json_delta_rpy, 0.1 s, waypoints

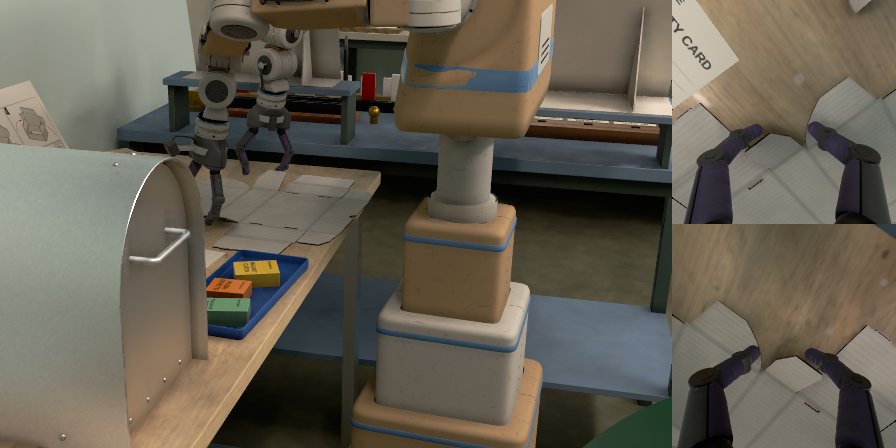R 466 -161 32, 15 -5 -99, -83 -56 -10, 52, tips 0 -36 146, 0 32 146. L 467 146 32, 15 6 -99, 82 -56 10, 52, tips 0 36 146, 0 -33 146. Base. Camera -255 1610 580, 28 -90 -33, -95 -30 2

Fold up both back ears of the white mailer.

{"right": {"position": {"x": -0.4, "y": 0.0, "z": -9.0}, "rotation": {"roll": 0.0, "pitch": -0.6, "yaw": 0.4}, "grip": 0.44, "thumb": {"thumb_x": 0.0, "thumb_y": -0.1, "thumb_z": 0.0}, "index": {"index_x": 0.0, "index_y": 2.8, "index_z": 0.3}}, "left": {"position": {"x": -0.2, "y": 0.0, "z": -9.2}, "rotation": {"roll": 0.0, "pitch": -0.7, "yaw": -0.6}, "grip": 0.44, "thumb": {"thumb_x": 0.0, "thumb_y": 0.1, "thumb_z": 0.0}, "index": {"index_x": 0.0, "index_y": -2.8, "index_z": 0.0}}}
